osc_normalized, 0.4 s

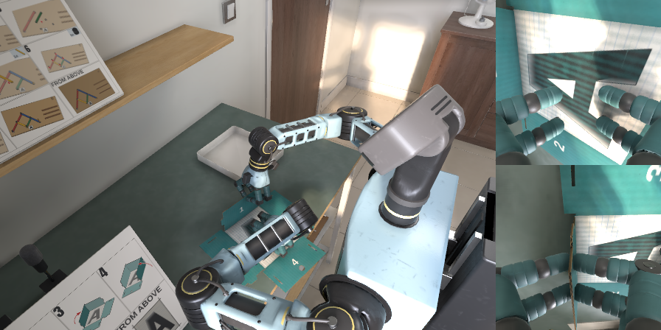R 449 -139 857, 7 24 -97, -96 29 0, 0, tips 19 -12 106, 19 2 105, -19 1 106, -19 -11 108. L 357 -65 812, 48 -9 -87, -86 12 -49, 32, tips 19 26 112, 19 -22 109, -19 -22 109, -19 27 112. Base. Camera 82 463 1658, 39 -63 -67, -86 -50 -3

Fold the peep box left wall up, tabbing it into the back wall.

[-0.005, 0.004, -0.011, 0.000, 0.000, 0.000, 1.00, 0.000, 0.000, 0.000, 0.000, 0.000, 0.000, 0.000, 0.000, 0.000, 0.000, 0.000, 0.000, 0.139, 0.262, 0.087, -0.218, 0.364, 0.641, 0.48, 0.000, -0.027, -0.017, 0.000, 0.000, 0.000, 0.000, 0.000, 0.000, 0.000, -0.048, -0.029, 0.000, 0.000, 0.000]
